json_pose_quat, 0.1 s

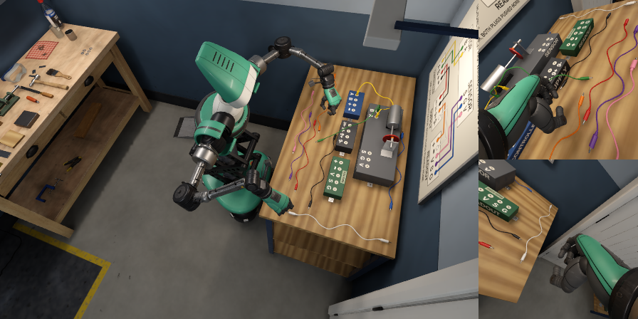R 449 -419 212, -1 1 -100, 100 -9 -1, 9, tips 17 30 106, 18 64 108, 6 43 74, -10 40 66, -22 39 59. L 523 203 104, -12 -10 -99, -80 60 4, 9, tips 17 -30 106, 18 -64 108, 6 -43 74, -10 -40 66, -22 -39 60. Base. Camera 558 -827 1347, -26 43 -86, 93 34 -11
{"right": {"position": [0.449, -0.419, 0.212], "rotation": [0.007, -0.739, -0.674, 0.002], "gripper": 0.009, "thumb": [0.017, 0.030, 0.106], "index": [0.018, 0.064, 0.108], "middle": [0.006, 0.043, 0.074], "ring": [-0.010, 0.040, 0.066], "little": [-0.022, 0.039, 0.059]}, "left": {"position": [0.523, 0.203, 0.104], "rotation": [0.077, 0.446, -0.892, 0.017], "gripper": 0.009, "thumb": [0.017, -0.030, 0.106], "index": [0.018, -0.064, 0.108], "middle": [0.006, -0.043, 0.074], "ring": [-0.010, -0.040, 0.066], "little": [-0.022, -0.039, 0.060]}, "base": [0.000, 0.000, 0.000]}

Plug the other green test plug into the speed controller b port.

{"right": {"position": [0.434, -0.408, 0.221], "rotation": [0.062, -0.736, -0.672, -0.051], "thumb": [0.017, 0.029, 0.106], "index": [0.017, 0.064, 0.108], "little": [-0.021, 0.039, 0.059]}, "left": {"position": [0.547, 0.161, 0.077], "rotation": [0.055, 0.375, -0.925, 0.008], "middle": [0.006, -0.043, 0.075], "little": [-0.021, -0.039, 0.060]}}
